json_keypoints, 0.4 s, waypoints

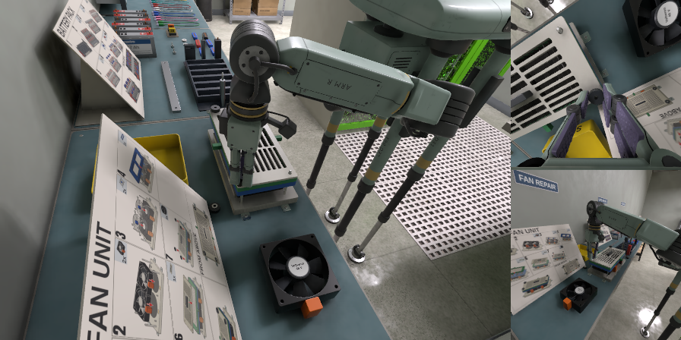R 632 256 119, 0 0 -100, 48 88 0, 23. Base. Camera 768 625 513, -29 -65 -70, -94 31 9
{"arm": {"points": [632.8, 256.5, 239.0, 622.0, 237.4, 119.0, 642.7, 275.5, 118.9]}, "base": [0.0, 0.0, 0.000]}

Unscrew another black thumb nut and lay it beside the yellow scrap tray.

{"arm": {"points": [665.6, 207.8, 269.2, 652.2, 198.4, 149.2, 680.5, 216.5, 149.3]}, "base": [-0.2, 0.3, 0.000]}
